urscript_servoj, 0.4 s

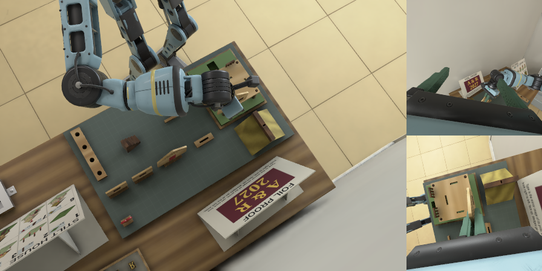R joints 85 42 -64 96 84 -83 -28, 527 -177 153, 8 35 -93, 97 -23 0, 4. L joints 112 47 -60 128 59 -49 -142, 461 44 521, 65 -75 -15, -76 -62 -19, 110. Torso joints 470. Base. Camera 725 -606 1310, -15 25 -96, 70 71 8
servoj([1.4755, 0.7373, -1.1098, 1.6793, 1.4592, -1.4496, -0.4913]) # right
rq_move(245) # right
servoj([1.9485, 0.8134, -1.0464, 2.2404, 1.0380, -0.8531, -2.4857]) # left
rq_move(0) # left
set_torso([0.470])
set_base([0.000, 0.000, 0.0000])

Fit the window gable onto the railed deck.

servoj([1.4793, 0.6443, -1.1258, 1.6689, 1.4228, -1.4462, -0.4226]) # right
rq_move(255) # right
